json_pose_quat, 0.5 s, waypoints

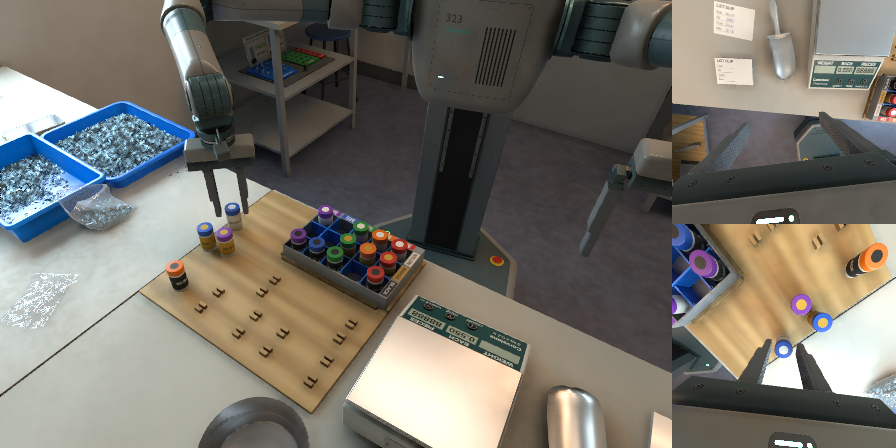R 546 -406 62, 0 0 -100, 52 -86 0, 45. L 608 309 237, 0 0 -100, 0 -100 0, 128. Base. Camera 1166 76 689, -69 -27 -67, -36 93 0
{"right": {"position": [0.546, -0.406, 0.062], "rotation": [0.000, 0.963, 0.269, -0.001], "gripper": 0.045}, "left": {"position": [0.608, 0.309, 0.237], "rotation": [0.000, 1.000, 0.000, -0.001], "gripper": 0.128}, "base": [0.000, 0.000, 0.000]}

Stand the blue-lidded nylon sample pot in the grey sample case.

{"right": {"position": [0.546, -0.406, 0.083], "gripper": 0.021}, "left": {"rotation": [0.001, 1.000, 0.000, -0.001]}}
